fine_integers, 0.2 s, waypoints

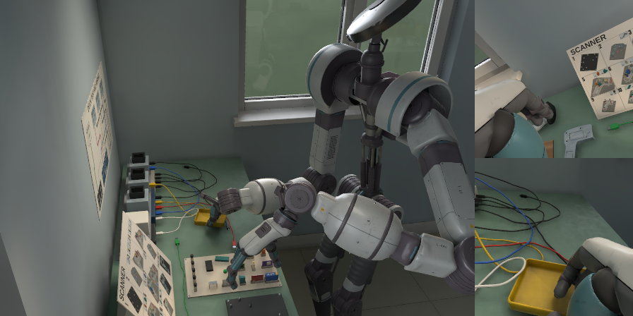R 463 -354 749, 33 -25 -91, -65 -76 -3, 10, tips 24 36 133, 26 80 135, 9 54 93. L 604 273 1052, 0 0 -100, -100 0 0, 119, tips 21 14 152, 30 -130 154, 6 -130 154. Base. Camera 1069 1058 1911, -40 -78 -49, -89 46 1
46337,-35362,74886,27723,-10434,6185,1022,2400,3650,13294,2593,7992,13528,890,5431,9271,60413,27326,105247,22215,-22213,-2,11900,2138,1350,15194,2993,-12959,15360,581,-13011,15448,0,0,0

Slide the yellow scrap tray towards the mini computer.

46691,-35888,73687,27730,-10420,6205,1043,2453,3611,13310,2615,7962,13489,891,5433,9283,60423,27332,105226,22214,-22213,-1,11900,2133,1347,15195,2996,-12955,15362,581,-13006,15449,25,2,6
